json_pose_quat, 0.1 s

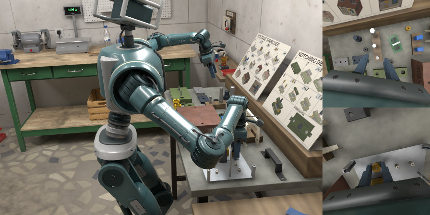R 418 -164 879, 0 -1 -100, 2 -100 1, 27. L 444 349 1056, 33 10 -94, -32 -92 -21, 44. Base. Camera 86 -1201 1524, 4 92 -38, 100 -6 -4
{"right": {"position": [0.418, -0.164, 0.879], "rotation": [0.005, 1.000, 0.009, -0.002], "gripper": 0.027}, "left": {"position": [0.444, 0.349, 1.056], "rotation": [0.079, -0.969, 0.178, -0.154], "gripper": 0.044}, "base": [0.000, 0.000, 0.000]}

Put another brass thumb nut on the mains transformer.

{"right": {"position": [0.418, -0.164, 0.892]}}
